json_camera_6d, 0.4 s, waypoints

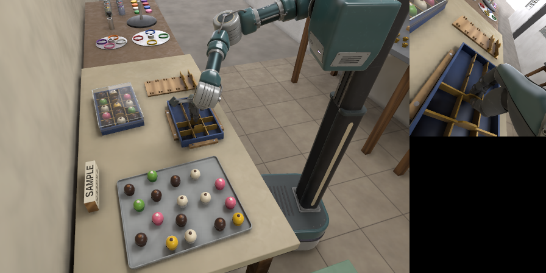R -38 -75 1061, -3 66 75, -22 -74 64, 1, tips 15 37 124, 24 52 126, 6 54 126, -10 43 56, -22 42 50. Base. Camera 1559, 0 -73 -68
{"arm": {"position": [-0.038, -0.075, 1.061], "rotation": [-0.974, 0.152, -0.167, -0.224, -0.738, 0.636], "gripper": 0.001, "thumb": [0.015, 0.037, 0.124], "index": [0.024, 0.052, 0.126], "middle": [0.006, 0.054, 0.126], "ring": [-0.010, 0.043, 0.056], "little": [-0.022, 0.042, 0.050]}, "base": [0.000, 0.000, 0.000]}

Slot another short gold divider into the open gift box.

{"arm": {"position": [-0.040, -0.102, 1.047], "rotation": [-0.964, 0.182, -0.196, -0.266, -0.731, 0.629], "gripper": 0.012, "thumb": [0.015, 0.032, 0.124], "index": [0.024, 0.061, 0.126], "middle": [0.007, 0.061, 0.125], "ring": [-0.010, 0.042, 0.060], "little": [-0.022, 0.041, 0.053]}, "base": [0.000, 0.000, 0.000]}
